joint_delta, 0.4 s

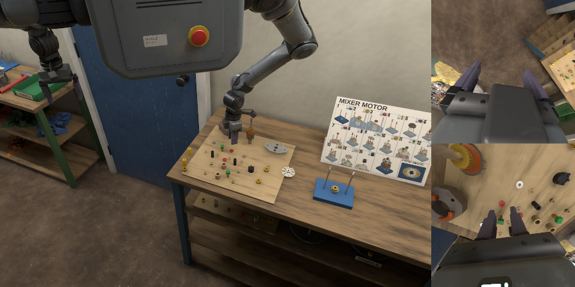R joints 33 43 -92 84 -39 -34 23, 283 -249 87, 0 0 -100, -100 -6 0, 32. L joints 77 80 -100 124 -72 -15 131, 318 389 385, 0 0 -100, 0 -100 0, 94. Torso joints 767. Base. Camera -754 51 995, 74 -16 -66, -22 -98 -1

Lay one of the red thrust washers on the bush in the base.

R480442493389546537460500 L500500500500501501499500 B500500500
